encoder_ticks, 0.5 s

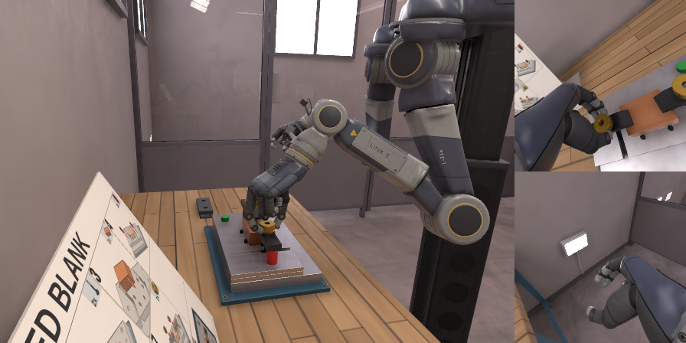R joints 92 18 -40 98 52 -78 4, 422 -441 938, 36 50 -79, 82 -58 0, 42, tips 15 18 124, 24 75 125, 6 75 125, -10 40 66, -21 39 59. L joints -43 -17 51 132 -4 -89 29, 346 306 929, -1 0 -100, -84 -55 1, 24, tips 16 -26 124, 23 -65 125, 6 -65 125, -10 -40 61, -21 -40 55. Torso joints 631. Base. Camera 252 925 1212, 18 -95 -27, -98 -19 3
3090,2257,1595,3164,2638,1158,2088,42,15,18,124,24,75,125,6,75,125,-10,40,66,-21,39,59,1563,1853,2625,3554,1997,1034,2378,24,16,-26,124,23,-65,125,6,-65,125,-10,-40,61,-21,-40,55,631,0,0,2048

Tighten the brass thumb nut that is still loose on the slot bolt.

3090,2258,1595,3165,2637,1158,2090,42,15,18,124,23,76,125,6,75,125,-10,40,65,-22,39,59,1354,1704,3045,3426,2667,1083,1688,9,15,-44,119,22,-58,123,6,-56,123,-10,-41,57,-21,-41,52,630,0,0,2048
